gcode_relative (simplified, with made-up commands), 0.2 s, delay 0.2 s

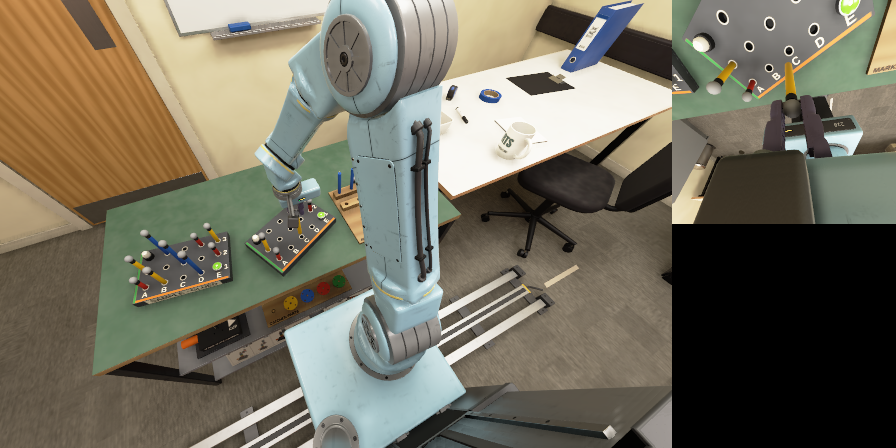R 427 83 171, 1 0 -100, 1 -100 0, 17. Camera 6 153 697, 52 -25 -81, -43 -90 0

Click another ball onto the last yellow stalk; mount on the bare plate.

G91 G1 X-2.2 Y7.3 Z-8.5 A0.0 B0.0 C0.0 S0.0
